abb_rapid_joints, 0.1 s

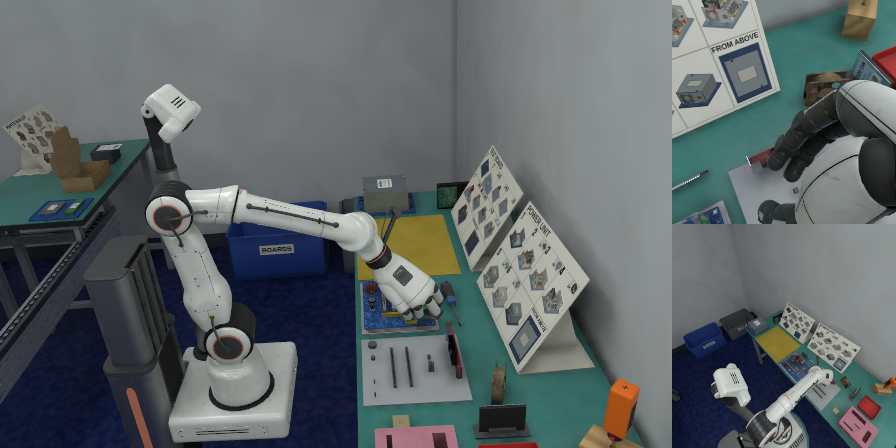R joints -5 -17 128 -15 42 54, 537 85 157, 16 51 -85, 70 -67 -27, 31, tips 21 40 176, 33 93 178, 9 92 177, -14 57 94, -31 55 85. Torso joints 429. Base. Camera 431 -1176 1048, -6 89 -46, 100 3 -9
MoveAbsJ [-5.5,-17.5,128.1,-15.5,42.1,54.1], vmax, fine, tool0;
g_MoveTo 31.0;
Set_thumb [21.4,40.2,176.2];
Set_index [33.3,92.9,177.8];
Set_middle [9.0,92.2,177.4];
Set_ring [-13.9,56.9,93.7];
Set_little [-30.6,55.4,84.9];
Set_torso [429.0];
Set_base [0.0,0.0,0.0];

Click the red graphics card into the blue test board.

MoveAbsJ [1.3,-15.8,127.4,-1.1,39.4,34.1], vmax, fine, tool0;
g_MoveTo 30.9;
Set_thumb [21.4,40.3,176.2];
Set_ring [-13.8,57.1,94.1];
Set_little [-30.3,55.4,84.9];
Set_base [0.1,-0.2,0.0];
